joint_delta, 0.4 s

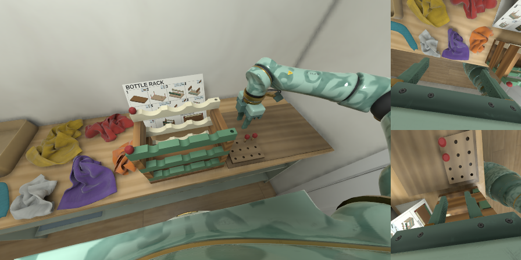R joints 82 58 -87 111 -131 105 110, 422 -278 232, 0 0 -100, -100 -1 0, 37. L joints 130 63 -109 80 154 -135 67, 450 457 470, 0 0 -100, 0 -100 0, 110. Torso joints 437. Base. Camera 109 -15 646, 59 -12 -80, -20 -98 0

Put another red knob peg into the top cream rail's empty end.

R399529493395500364439500
